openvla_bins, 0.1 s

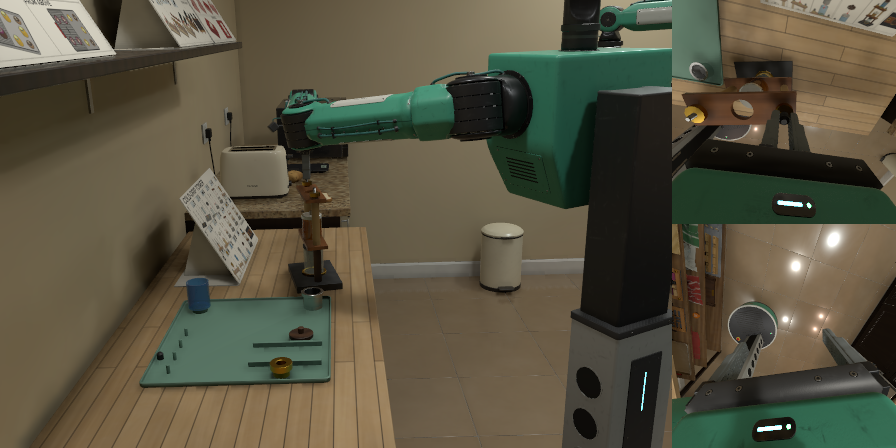R 761 -361 1854, 3 96 28, 90 -15 42, 110. L -86 -145 1912, 3 96 28, 0 -28 96, 14. Camera 1555, -3 -96 -29

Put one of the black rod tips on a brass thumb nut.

128 128 128 128 128 128 255 128 129 128 128 128 128 0
